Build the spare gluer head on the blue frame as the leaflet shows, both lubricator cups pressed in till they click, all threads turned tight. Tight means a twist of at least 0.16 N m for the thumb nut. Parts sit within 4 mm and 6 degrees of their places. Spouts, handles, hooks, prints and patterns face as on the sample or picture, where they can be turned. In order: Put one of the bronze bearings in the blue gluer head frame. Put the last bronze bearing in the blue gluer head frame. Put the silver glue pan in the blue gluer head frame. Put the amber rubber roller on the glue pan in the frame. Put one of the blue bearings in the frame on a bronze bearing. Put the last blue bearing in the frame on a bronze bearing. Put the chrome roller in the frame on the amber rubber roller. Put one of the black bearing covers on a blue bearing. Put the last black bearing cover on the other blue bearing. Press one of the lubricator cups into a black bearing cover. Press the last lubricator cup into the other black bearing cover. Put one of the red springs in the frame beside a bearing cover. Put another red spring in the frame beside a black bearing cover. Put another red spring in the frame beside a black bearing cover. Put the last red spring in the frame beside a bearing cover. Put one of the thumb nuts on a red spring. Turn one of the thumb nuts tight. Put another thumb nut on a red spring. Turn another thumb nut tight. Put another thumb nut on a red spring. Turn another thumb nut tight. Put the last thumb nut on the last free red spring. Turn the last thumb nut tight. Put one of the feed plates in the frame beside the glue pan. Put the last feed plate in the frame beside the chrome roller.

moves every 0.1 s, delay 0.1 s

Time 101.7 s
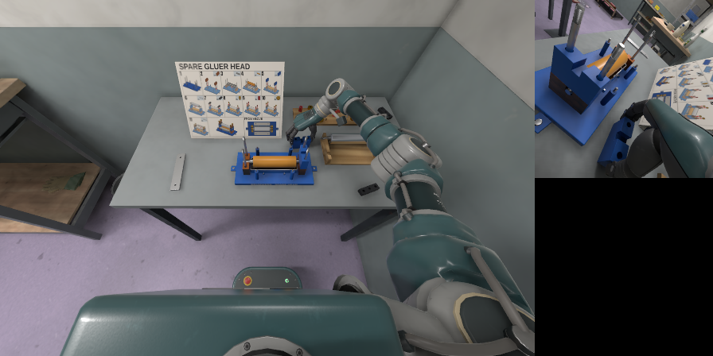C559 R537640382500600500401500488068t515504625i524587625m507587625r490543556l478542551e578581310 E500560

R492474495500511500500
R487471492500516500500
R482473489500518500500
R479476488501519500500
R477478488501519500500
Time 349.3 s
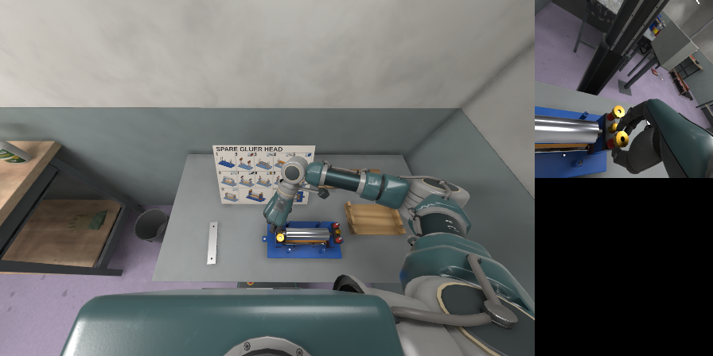C559 R514657299500600501463500407024t515526624i524565626m506566625r490541566l479538559e592594294 E500560

R499499499500462499500t500507499i499496499m500498499l500501500
R498499498500506499500t502521493i498489496m500490496r500500497l501501498e503498499
R499500498500542500500t503529489i498484494m499486494
R500500498500556500500t502522493i498487496m499491497r500500497l501500497
R499500498500557500500t503524492i498487496m500491497r500500497
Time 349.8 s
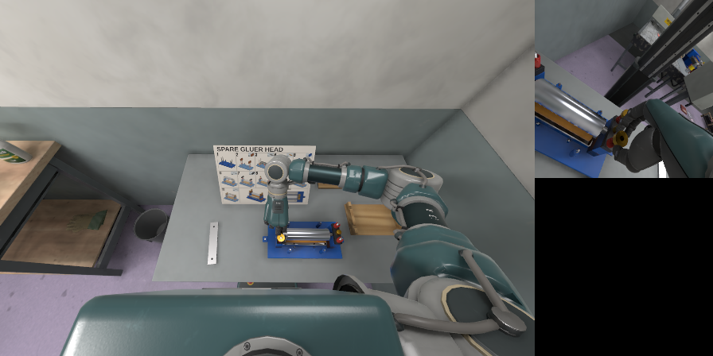C559 R514658299500600501488501401017t515530623i524562625m506562624r490541563l479539557e587594298 E500560

R498500498500558500500t505524491m500491496l500500498
R498500499500558500500t506521493i498490497m500492497r500500497l500500498e538494461
R498500499500558500500t506515496i498493498m500495498l500500498
R498500499500556501500t505510497i498495498m500497499r499500497l500501498
R498500498501553501500t504507499i498496499m500499500l500501498e520506456
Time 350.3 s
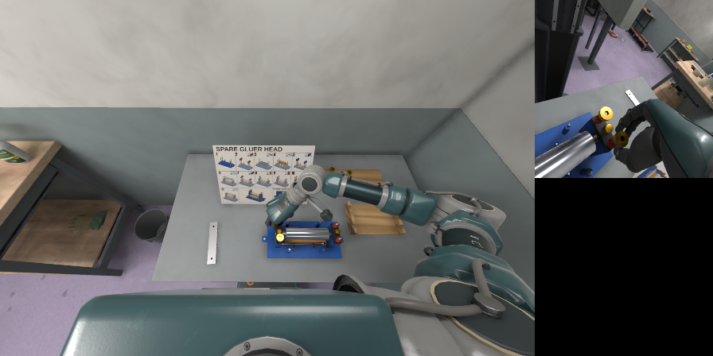C559 R513657300501600499405501469017t514530624i524562625m506562624r491540559l479540554e608592276 E500560

R498500498501550500500t503504499i499497499m501500500r500501498
R498500498501549500500t503504499l500501499
R498501499501548500500t503503499i499497499m500499500r500502500l500501500e497524460
R498500499501550500500t503506499i499496499m500498500
R499500499501555500500t503512497i499494498m500495498
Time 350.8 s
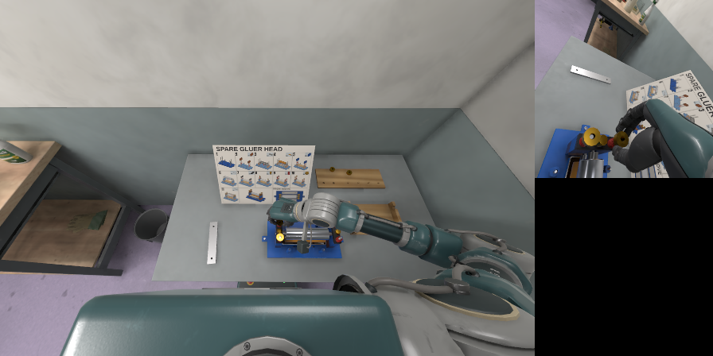C559 R513657300500600499412500547019t515528624i524562625m506563625r490542557l478541552e610599260 E500560

R499500500501558500500t503518494i498491497m500492496
R499500500501559499500t502516495m500492497r500500499l500500499
R499500500500559499500t501507498i499496499m500497499
R500500500500559499500t500499500i501500500m500501500r500500501l500500501e429542470
R500500499500531499500t500499500i500501500m500502500r500500501l500500501
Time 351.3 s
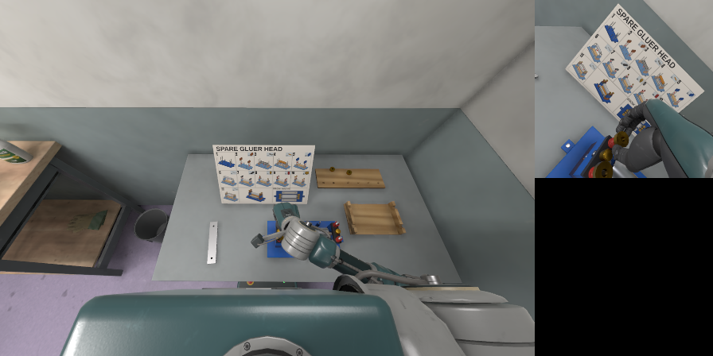C559 R513657301499600500502500600018t516529624i524562625m506563624r490542557l478541551e582627236 E500560

R499500499501486499500t500498500i500502500m500502500
R500500500500453499500t500498500i500503500m500502500
R500500500500443499500t500496500i500504500m500503500e566454535
R498499499500442500500t500494500i500507500m500506500r500499502l501499502
R497499499499442501500t499496500r500498504l501499504
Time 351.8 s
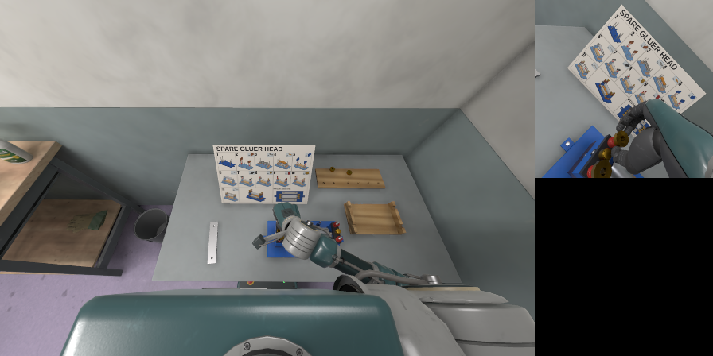C559 R513658300500600500468500595025t516526624i524565625m506567625r490542558l478541552e596618243 E500560

R497499499499444501500i500504500r500497504l500500503
R499499500500447501500r500498503l500500503
R499499500500449501500r500500502
R499499500500450501500r500500502
R498499499500450501500r500500502l500500501
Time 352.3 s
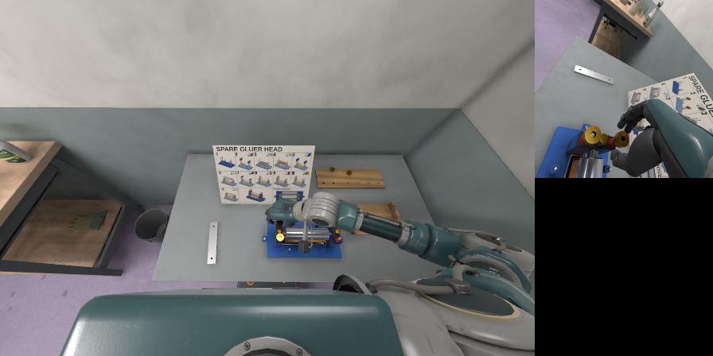C559 R513658300501600500404501527035t515522624i524571625m506572625r490539563l478540557e611596264 E500560

R498499498499448500500r500500502e484497536
R498499498499444500500t500501500i500498500m500499500r500501502l501499502
R497499498499441500500t500504500i500495500m500496500
R498499499499441500500
R498499499500441500500i500495500m500496500
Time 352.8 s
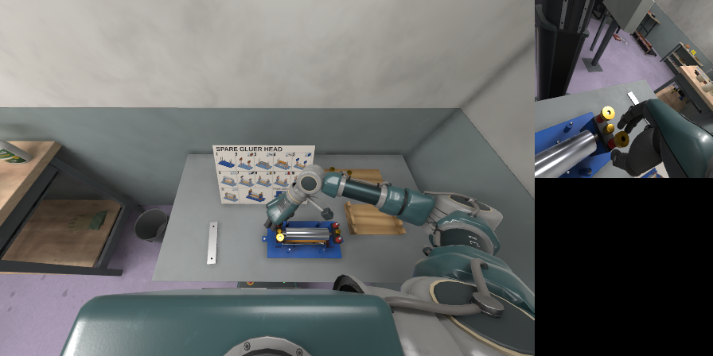C559 R514658299500600500422501438032t515523624i524569625m506570625r490540566l479540559e601594284 E500560

R499499498500441500500t500503500i500496500m500496500
R499499498499441499500m500496500
R499499499499446499500t500503500e461495531
R498500499500483499500t500499500m500501500
R498500499500526499500t500506499i499497499m500498499r500500499l500500499
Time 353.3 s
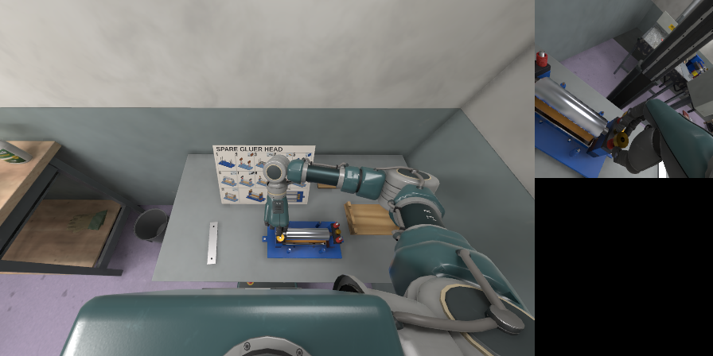C559 R514657299500600500512500401022t516527624i524563625m506564625r490540566l479539560e582594301 E500560

R500500498500551500500t501518495i498491497m500493497r500500497l500500497
R500500499500557500500t502525492i498487496m499489496
R498500499500558500500t503520494i499490497m499492497r500500497l501500497e539498464
R498499499500558500500t505522492i498489496m500490496r500500497
R498500499501557500500t506523491i498488496m500490496r500500497l500500498
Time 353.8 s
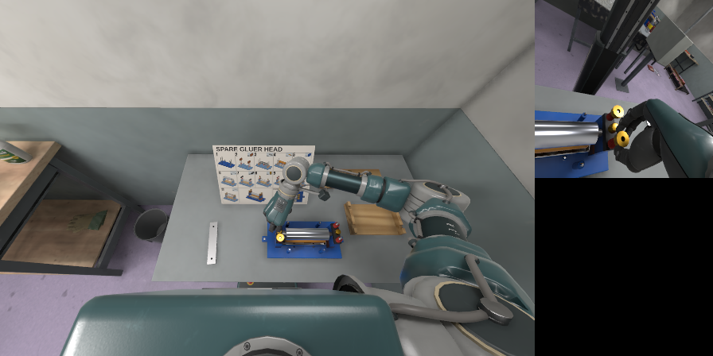C559 R514658299501600500440500420017t513530623i524561625m506562624r491540563l479540556e597595288 E500560

R498500499501557500500r500500497l500500498
R498500499501554500500t505520493i498489496m500491496r500500497l500500498
R498499499501551501500t504517495i497491497m500493497l500501498
R498500498501548500500t503513496i498493498m500495498r499501498l500501498
R498500498500548500500t503511497m500496499
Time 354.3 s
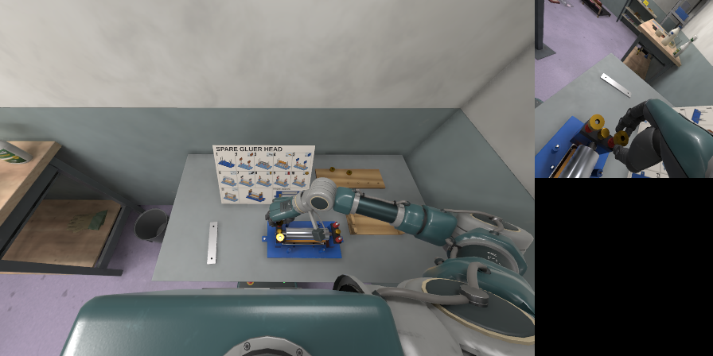C559 R513658300500600499400501506017t515530623i524562625m506562624r491540559l479540553e610594269 E500560

R498500499500549500500t503510497l500501499
R498500499501553500500t503509498i498493498m500496499r500501499l500501499
R498500499501556499500i498494498
R498500499501558499500t503511497i498493498m500496498r500502499
R499500499501559499500t502509498i499495499m500497499r500501500
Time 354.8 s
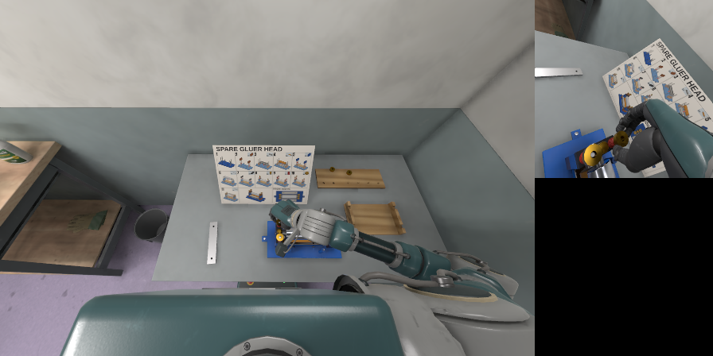C559 R513658300499600499443501582018t515529624i524562625m506562624r490541557l478542551e605609250 E500560

R499500499501559499500t501503500i500499500m500499500r500499500e434547468
R499500499500554498500t500499500i500501500m500501500
R499500499500534498500t500499500i500501500m500502500
Rt500498500i500502500m500502500
Rt500498500i500502500m500502500
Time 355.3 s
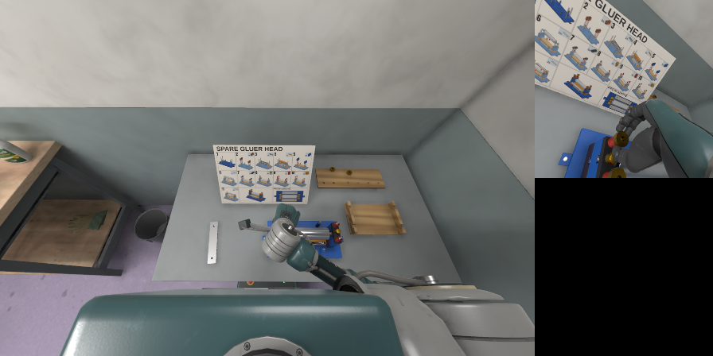C559 R514658300499600500530500595021t515528624i524564626m506564625r490541557l478542551e577629236 E500560

Rt500494500i500507500m500506500r500500502l500499501
Rt500496500r500500505l500499504
R497500499500500500500t500497500m500504501l500499503
R498500500500495500500m500502501r500500503l501499505
R499500500500475500500r500500502
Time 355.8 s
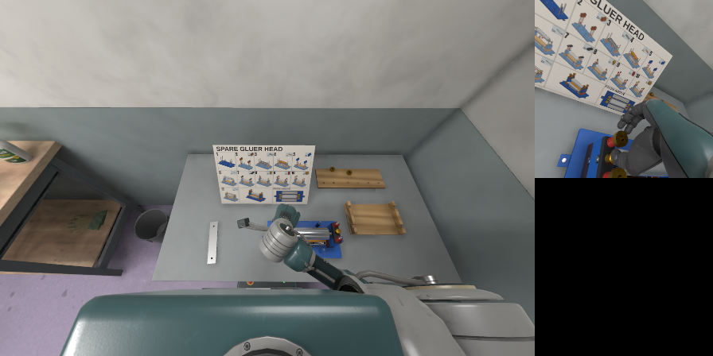C559 R514658300500600500531500595033t515523624i524571626m506570625r490541561l478540554e576630236 E500560

R499499500500454500500r500500502l501499504e560468521
R500499500500444500500r500500502l500500502
R499499500500442501500r500500502l500500502
R497499499500442501500r500500502
R497499498499442501500r500500502
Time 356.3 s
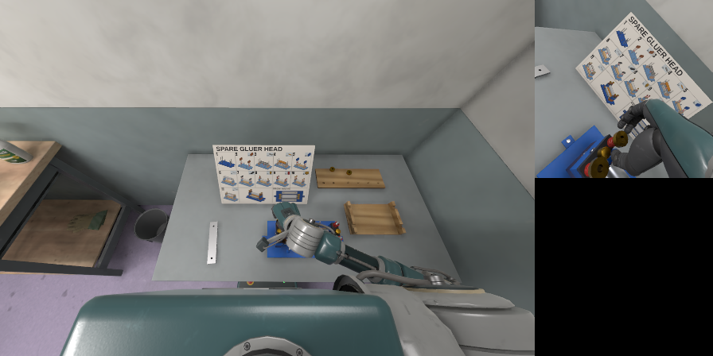C559 R513658300501600500459500591034t515522624i524572626m506571625r490540564l479539559e600614246 E500560

R498499499499446501500
R500498500500450501500
R500499500500452501500
R499499499500452501500
R498499499499450501500
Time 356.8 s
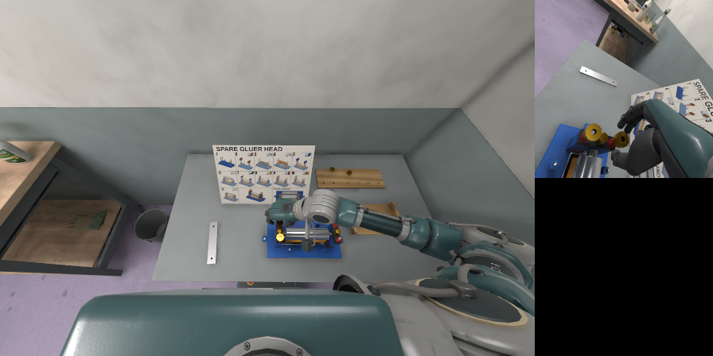C559 R513658300501600500402501520034t515522624i524572626m506571625r490540566l479539560e611594267 E500560

R498499499499446500500
R498499499499443500500t500504500i500495500m500495500
R498499498499441500500i500494500
R499499498499441500500t500504500i500494500m500495500
R499499498500441500500t500504500i500496500m500496500
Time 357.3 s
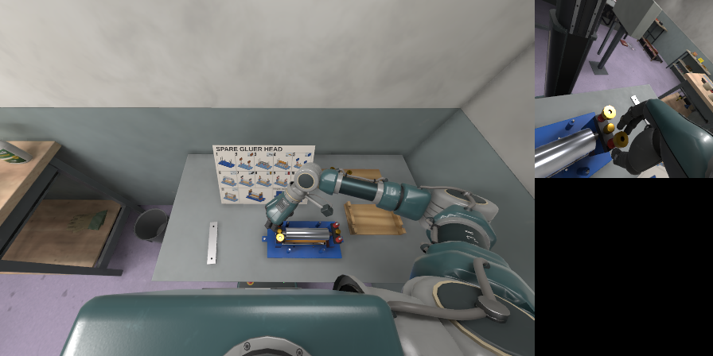C559 R513658299500600500435500424026t515526624i524567626m506567625r490540566l479539560e596593290 E500560

R499499498500442500500
R499499499500442499500t501505499i499497499m500497499l500500499e458496534
R499499499500458499500t501516495i498492497m500493496r500500497l500500497
R499499499500501499500t502526490i498487495m500489494
R499499498500539499500t501528489i498486495m499487494r500500497l501500497
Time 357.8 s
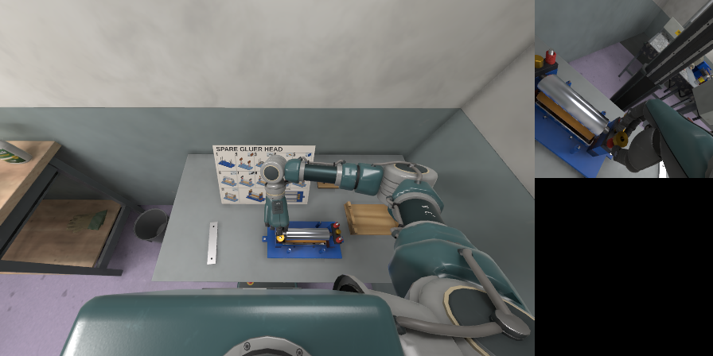C559 R514658299500600501515501401018t517529624i523562625m506562624r490540564l479539558e583592301 E500560

R499499498500555500500t501529488i498485494m499487494r500500497
R498499498500558500500t502530488i498484495m499485494r500500497l501501498e540499466
R498499498500558500500t503527490i498487496m500487495r500500497l500500498
R498499499500558500500t503523492i498490497m500489496r500500497l500500498
R498500500500558500500t502517494i498493497m500492497l500500498
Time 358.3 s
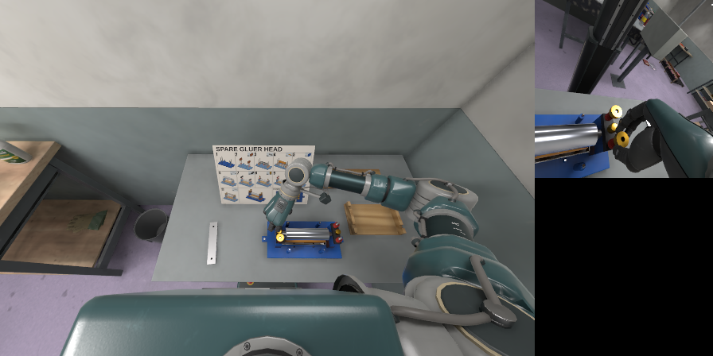C559 R514658299501600500427501432016t515530624i524560625m506562625r490540560l479540554e602592284 E500560

R498500500501557501500t502512497i499495499m500495498r500501497l500501498
R498500500501553501500t501508498i499497499m500496499l500501498e521504457
R499500499501550501500t501505499i499498499m500497499
R499500499500549500500t501504499i500498499m500498499r499502500l500501500
R499500499500548500500t501503500i500498500r499501501l500500501
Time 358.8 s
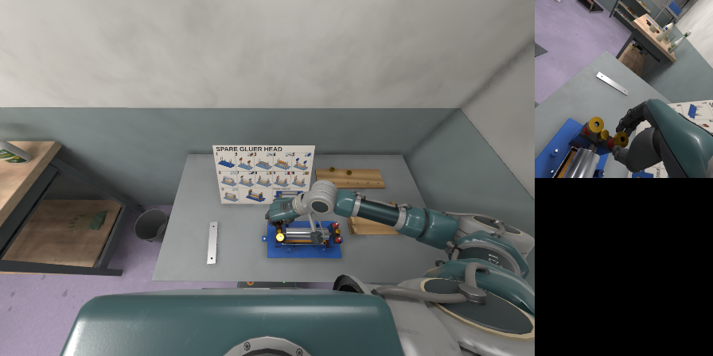C559 R513658300500600500401500513019t515529624i523562625m506563625r491541557l479541551e611594268 E500560

R499500500500550500500t501507499i500497500m500496499
R499500500500554499500t502512497i499494499m500494498
R499500500501558499500t502511497i499495498r500501499l500500499
R499500500501559499500t502508498i499497499m500496499l500501499
R500500500500559499500t501504499i500499499m500498499
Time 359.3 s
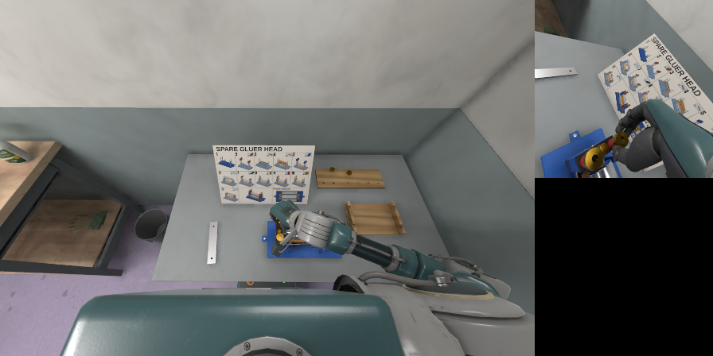C559 R513658300499600500460500592018t515529624i524561625m506563625r490543557l478541552e597617244 E500560

R500501499500559499500t499500500i500500501m500501500r500499501l500500501
R500500499500534499500t499499500i500501500
R499500499500489498500t500499500i500502500m500502500
R500501500500455498500t500498500i500502500m500502500e555468524
R500501499500443499500t500497500i500503500m500503500
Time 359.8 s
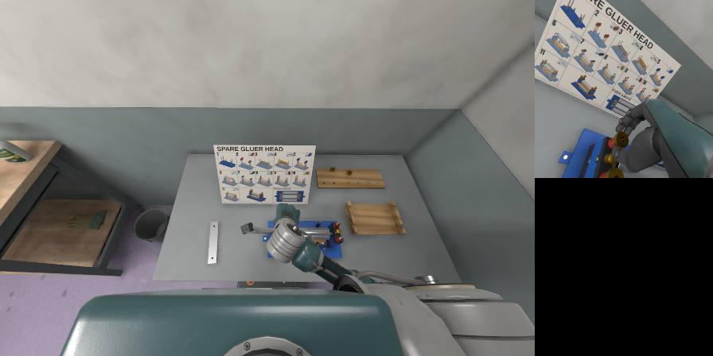C559 R514658301499600501510499599022t515527624i524563626m507565625r490542558l478541552e585626237 E500560

R499500499499442500500t500494500i500508500m500506500r500500502l501499502
R497500498499441500500t500496500r500498503l501498503
R496500498499443500500t500498500r500497504l500499502
R498500499499447501500r500498503l500500502
R499499500499451501500r500500502
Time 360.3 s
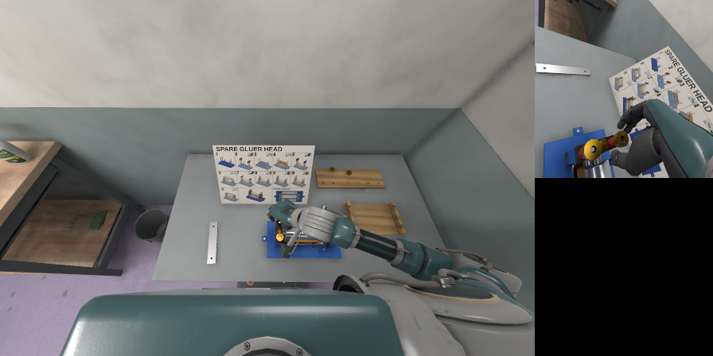C559 R513658300501600500421501561034t515522624i524571626m507571625r490540561l478540555e608603256 E500560

R499499500499452501500r500500502l501500502
R499499499499451500500r500500502
R498499498499448500500r500500502l500500502
R498499498499444501500t500502500i500498500m500499500r500501502l500499503
R498499498499442501500t500505500i500494500m500495500
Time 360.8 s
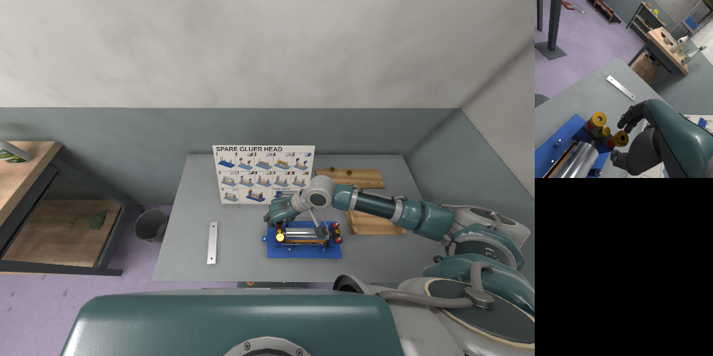C559 R514658300501600500402501478035t515522624i524572626m507571625r490539565l479540558e608592276 E500560

R498499498499441500500t500505500
R498499498499441500500t500505500i499494500m500495500
R499499498499440500500t500502500i499498500m500499500
R499499499499440499500t501510497i499495498m500496498r500500499l501500499
R499499499500442499500t502521493i499490496m499491496r500500497l501500497
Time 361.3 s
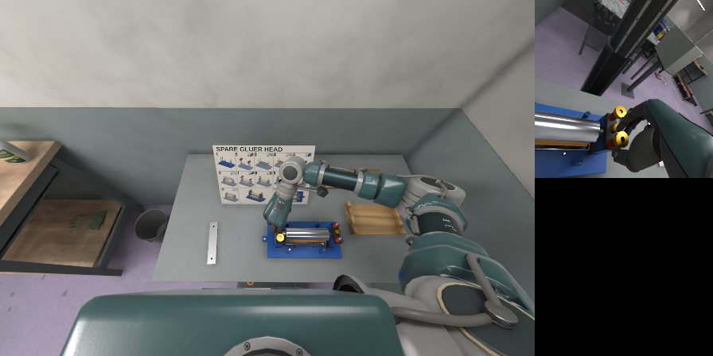C559 R514658299500600500469500405023t515527625i523564626m507566625r490540566l478539560e591594295 E500560

R498499499500474499500t503531487i498485495m499486494
R498498498499518499500t501530487i498486495r500500497l501500497e512499493
R499498497499548500500t500530487i498484494m499486494r500500497l501500497
R498499497500557500500t500529488r500500497
R497499498500558500500t501527489i498487495m500487495r500500497l500500498
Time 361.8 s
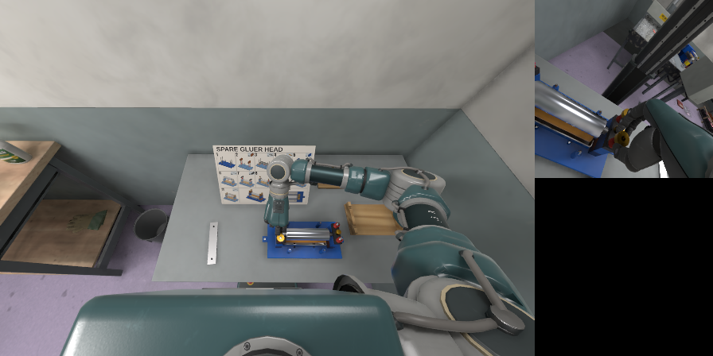C559 R514658299501600500482500402016t517531623i524561624m506563624r490540562l479539556e588594297 E500560

R497499499500558500500t501522491i498491497m501490496r500501497l500500498e539495462
R497499499501558501500t501517495i498494499m500493498l500501498
R497499500501557501500t500511497i498497499m500495499r500501498l500501498
R498499500500555501500t500508498i499498499m500497499e525500459
R498499500500551501500t499505499i500499500m500498500r499501499l500501499e516508458
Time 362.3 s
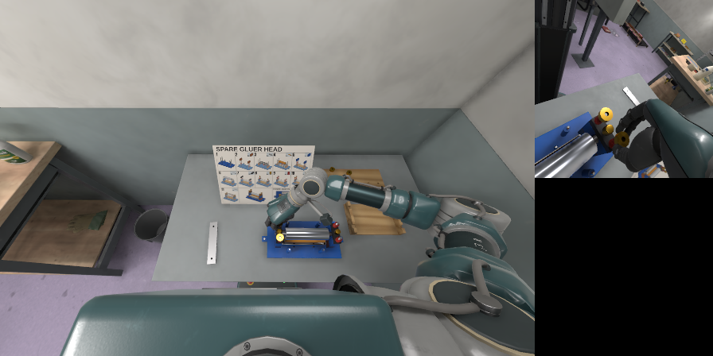C559 R513658300501600500403501475018t516530624i523561625m506564625r490541557l479540552e608593274 E500560

R498499500500549500500m500498499r499502499
R499500500500548500500t500509497i499497499m500496498l500501500
R499500500501549499500t501509498l500501500
R499500501501552499500i499496499m499495499
R499500501501556500500t502513497i499494499m499493498
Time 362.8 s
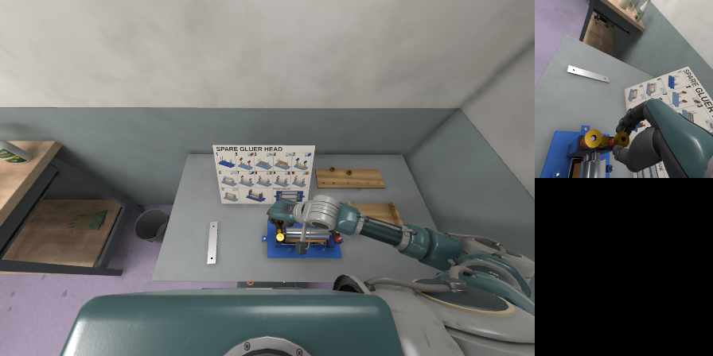C559 R513658299500600499414501551018t515530624i523561625m507564625r490542556l478541552e610601258 E500560

R500500501501558500500t502518495i499492498m499491497
R501500501501559499500t501513496i499494498m500494497
R501500500500559498500t500505499i500498499m500498499
R501500500500556498500t499499500i500501500m500501500e430539474
R501500499500537498500t499498500i500501500m500501500
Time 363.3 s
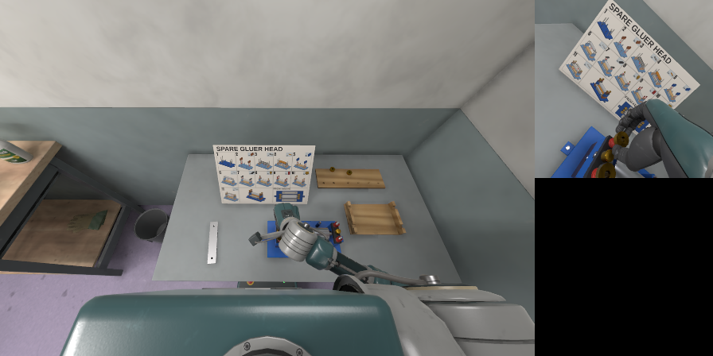C559 R513658300499600500499500600018t516530624i524561625m506564625r490542556l478542551e587625237 E500560

R501500499500515499500t499498500i499502500m500502500
Rt500497500i499502500m500502500
Rt500495500i499505500m500505500r500500501l500500501
Rt500495500i500508500m500505500r500499502
Ri500506500r500498506l501497503
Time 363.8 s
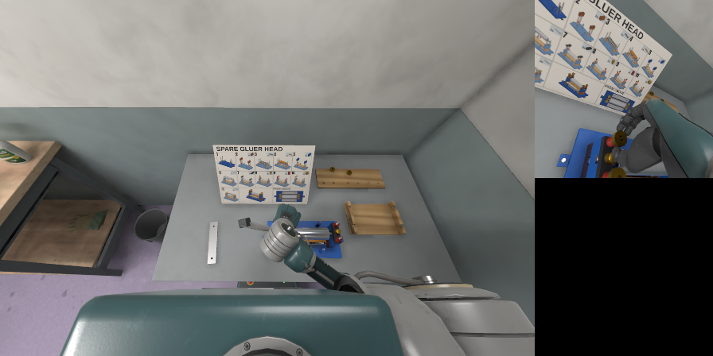C559 R514658300499600500532500595027t515525624i523566625m506568625r490542557l478542552e574630233 E500560

Rr500500504l500499503
R498500500500497500500r500500503l500499502
R498500500500479500500r500500502l500500502
R498499500501458500500r500500502e556473519
R500499500501445500500r500500502l501500502
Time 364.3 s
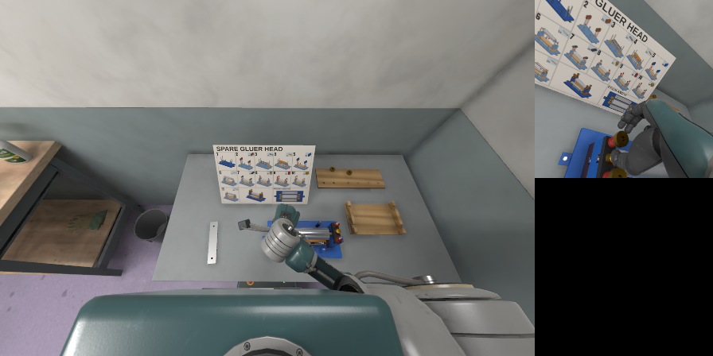C559 R514658300500600500521500598035t515522624i523572626m506571625r490541562l478540555e579629234 E500560

R500499500500442500500r500500502
R498499500499441500500l500500502
R497499499499442501500l500500502
R498499499499445501500r500499501
R499499499500448501500
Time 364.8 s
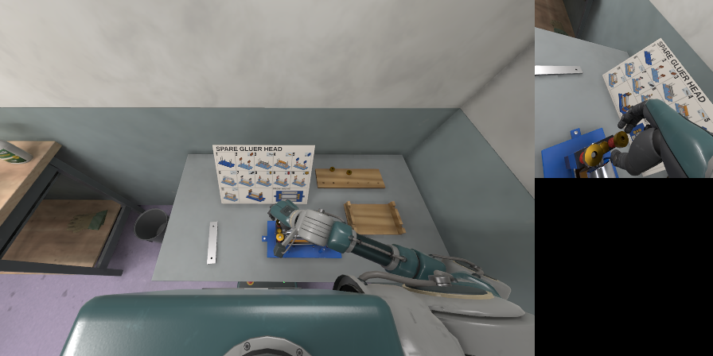C559 R513658300501600500422501562035t515522624i523572626m506571625r490541565l478539559e609602257 E500560

R499499500500450501500
R500499500499451501500
R499499499499450501500
R499499499499446501500
R498499498499443500500t500504500i500496500m500497500
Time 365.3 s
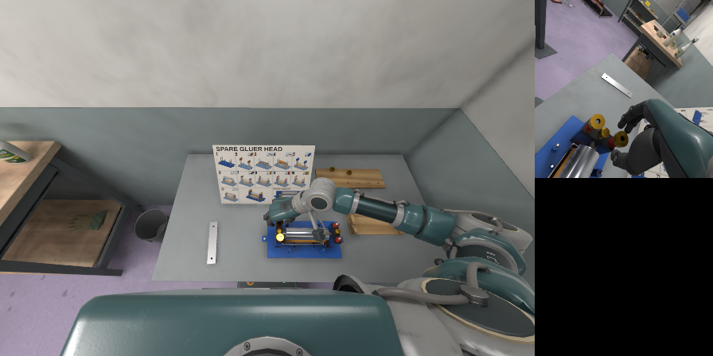C559 R513658300501600500401501487035t515522624i523572626m506571625r490540566l478540559e609593273 E500560

R498498498499442500500t500505500i500495500m500495500
R499498498499442500500t500505500i500495500
R499499499500441500500t500504500i500495500m500495500
R499500499500441500500t500504499i500498499m500499499
R499499498500441499500t501516496i499492498m500493498r500500498l501500498
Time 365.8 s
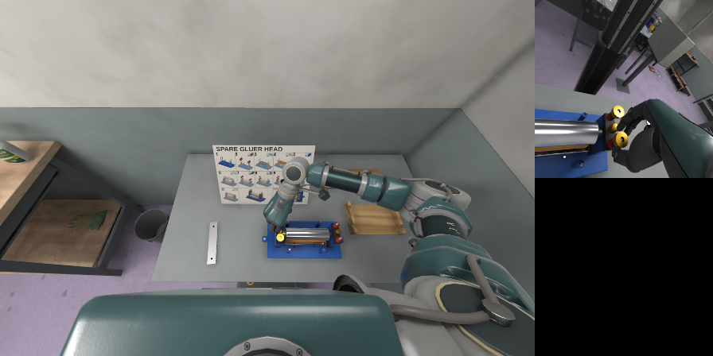C559 R514658299500600501460501409024t515527624i523566626m506566625r490540566l478540559e593595293 E500560

R499499499499455499500t503527490i499487496m500488495r500500497
R498499498499496499500t503533486i498485495m499486494r500500497l501500497
R499499497500536500500t502530487r500500497e524500483
R499499497500555500500t501529488r500500497l501500498
R498499497500558500500t500526490i498487496m500488496r500500497l500500498
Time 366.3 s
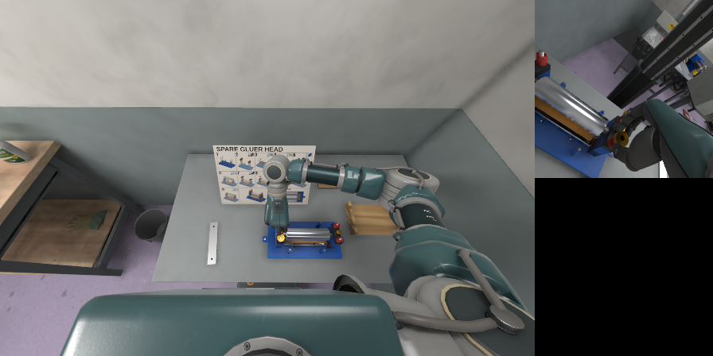C559 R514658299500600500493500400016t517531624i523562625m506563624r490540562l479540556e586595298 E500560

R497499498500559500500t500522492i499490497m500491497r500500497l500500498
R497499499500559500500t500517495i500493498m500493498r500501497l500500498
R498500499500559500500t500512497i500496499m500496499l500501498e535492460
R498500500501557501500t500509498i499498500m501497499r500501498l500501498
R498500500501553501500t500506498i499500500m501498499r500501498
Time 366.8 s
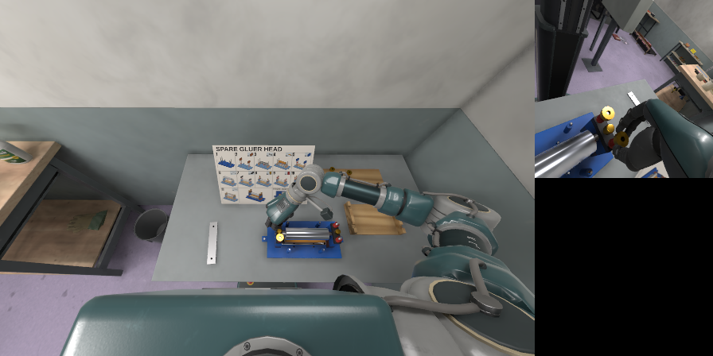C559 R513658299501600499410501456017t515530624i524561625m506563625r490541558l479540553e604594280 E500560

R498500500500550501500t500505499m500499500r500502499l500501499
R498500500500549500500t500503499r500501501l500500501
R498500500500548500500t501505499r500500502l501500502
R499500500501550500500t501508498m500497498
R499500500501554499500t502510497i500498499m500496498r499501500l500501500
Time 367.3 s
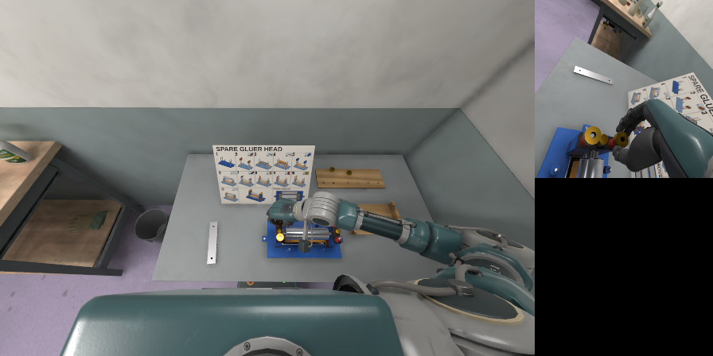C559 R513658300500600499414500551020t514529624i523562625m506564625r490542558l479541553e610601258 E500560

R499500500501557499500i500497499r499501498l500501499
R499500500501559499500t502513497i499495499m500494498
R500500500500559499500t501508498i499497499m500497499r500500499
R500500500500559499500t500501500i499500500m500499500r500500501l500499501
R500500500500538499500t500499500i500501500m500501500
